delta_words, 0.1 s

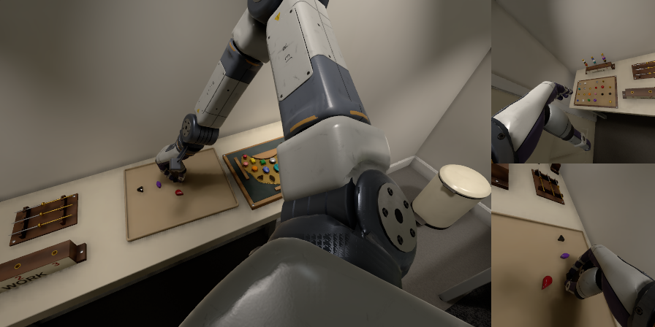R -213 547 469, 0 100 0, -96 0 29, 6, tips 15 31 124, 16 60 125, 7 43 72, -10 40 63, -22 39 57. L -579 190 -38, 0 100 0, 86 0 -51, 96, tips 15 12 123, 21 -106 124, 4 -106 125, -13 -107 122, -28 -104 102. Head -59 46. Camera 567, 0 72 70, 100 0 0

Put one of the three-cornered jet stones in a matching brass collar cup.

R up 3 close 2t500502499i501498499m500500500r500500500l500500501 L right 0 E501500
